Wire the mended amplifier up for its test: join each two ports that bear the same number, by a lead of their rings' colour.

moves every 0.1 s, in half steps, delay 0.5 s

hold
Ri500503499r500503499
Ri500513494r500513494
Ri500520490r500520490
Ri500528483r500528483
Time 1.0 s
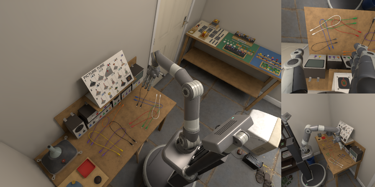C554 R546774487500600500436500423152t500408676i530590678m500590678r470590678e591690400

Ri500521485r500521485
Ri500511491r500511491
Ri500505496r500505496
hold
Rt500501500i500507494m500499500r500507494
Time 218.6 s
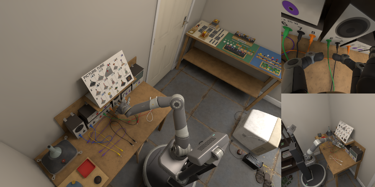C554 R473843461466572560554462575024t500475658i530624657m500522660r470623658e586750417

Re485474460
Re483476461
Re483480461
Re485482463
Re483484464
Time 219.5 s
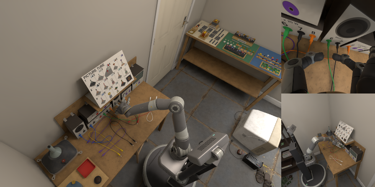C554 R473843461466572560554463575023t500475658i530624657m500522660r470623658e581744407

Re486492472
R501498499501498499500e490492474
R504496496504494499500t500503498i500498502m500495498r500499500e498492480
R509492492510486496500t500500499i500501500m500499500r500501499
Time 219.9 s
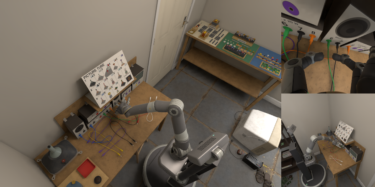C554 R473843461466572560554463575023t500475658i530624657m500522660r470623658e578741399

R518486487517474489500t500504498i500497503m500494497r500500499
R524482478525462485500t500500501i500500499m500501501r500505496
R527478470526456484500
R527476464526454481500i500504496
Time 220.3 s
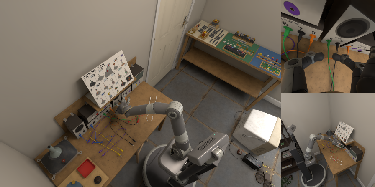C554 R473843461465572561553462576023t500475658i530624657m500522660r470623658e575739393

R529474460526452478500i500505496r500504496
R530476456522452477500
R529476452521450475500
R529476449519450477500i500501499r500504496
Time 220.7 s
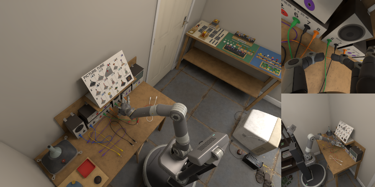C554 R477840457457566562531446578018t500478657i530621660m500519659r470620661e579735387

R529476446517450477500
R529476443514448477500
R527480440511448476500
R528484439508448476500
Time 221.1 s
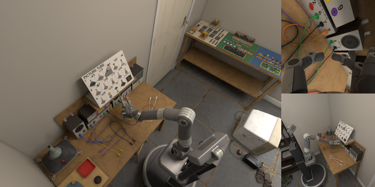C554 R483834447445562556493430571020t500477658i530624657m500520660r470622660e589730376

R527486437504446475500
R525488436500446476500e511502465
R522492439495446477500
R518496443492446477500
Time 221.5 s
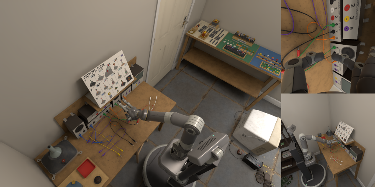C554 R489829436438565543459426553020t500477658i530625657m500520660r470622660e598727361

R516500447488446478500
R513504450484446477500
R509510454481446477500
R507516458481448477500
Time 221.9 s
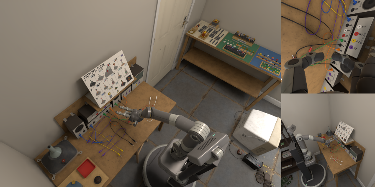C554 R496826420438577518427436523020t500477658i530625657m500520660r470622660e604727350

R505520461480450475500
R502524463478450474500
R501530469477452472500
R498536472477454469500
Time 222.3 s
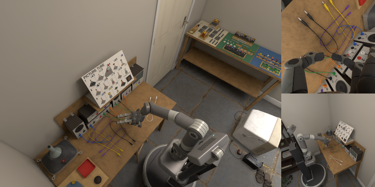C554 R501827407452587489413451493020t500477658i530625657m500520660r470622660e602726354

R497542476477454466500
R495550480480458464500
R495554486483464464500
R493550490486470467500
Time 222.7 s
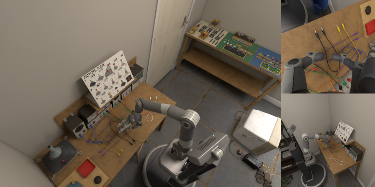C554 R503832398479590462413465465020t500477658i530625657m500520660r470622660e594728371

R495538494490480474500
R497524497494490484500
R501510499499496493500
hold
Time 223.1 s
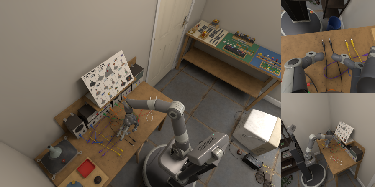C554 R504842393517584448421480442020t500477658i530625657m500520660r470622660e577738393

hold
hold
R502506496
R506516492499500501500
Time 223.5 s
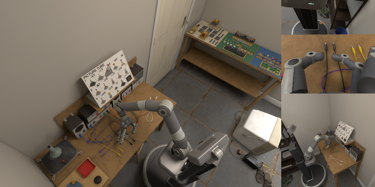C554 R504849392538576446427489433020t500477658i530625657m500520660r470622660e562750403

R512530484
R516542479
R515550481
R512552486
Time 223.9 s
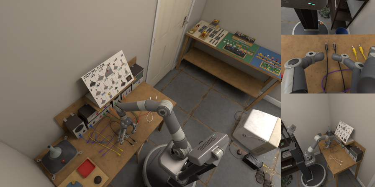C554 R504849392538576447427489433020t500477658i530625657m500520660r470622659e561750403

R506540492
R503524497
R501510501
Rr500502498
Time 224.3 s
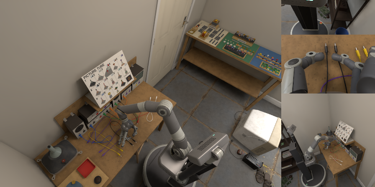C554 R507857388538576446427489433020t500477658i530625657m500520660r470622659e561751404

Rr500503498
Rr500503497
Rt500499502r500503497
R500504500
